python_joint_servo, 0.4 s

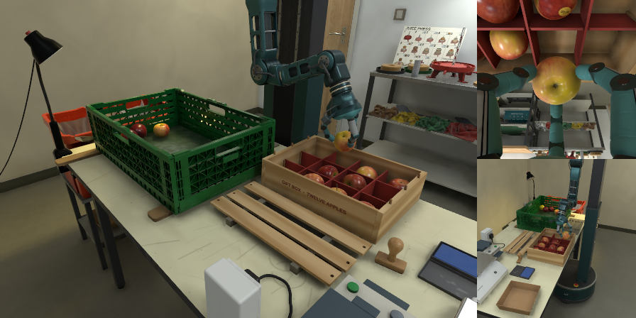R joints -90 0 112 -4 -77 -146, 42 350 151, -31 0 -95, -46 -87 15, 57, tips 0 -37 152, 31 18 152, -33 19 152. Torso joints 765. Base. Camera 893 797 532, -59 -67 -45, -75 67 0
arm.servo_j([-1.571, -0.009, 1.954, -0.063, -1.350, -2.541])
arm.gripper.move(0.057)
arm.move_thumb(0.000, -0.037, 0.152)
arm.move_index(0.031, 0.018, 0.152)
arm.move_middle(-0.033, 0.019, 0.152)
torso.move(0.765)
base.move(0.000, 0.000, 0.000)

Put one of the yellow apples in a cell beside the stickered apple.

arm.servo_j([-1.570, -0.031, 1.746, -0.062, -1.122, -2.536])
arm.gripper.move(0.042)
arm.move_thumb(0.000, -0.022, 0.148)
arm.move_index(0.012, 0.007, 0.145)
arm.move_middle(-0.014, 0.008, 0.145)
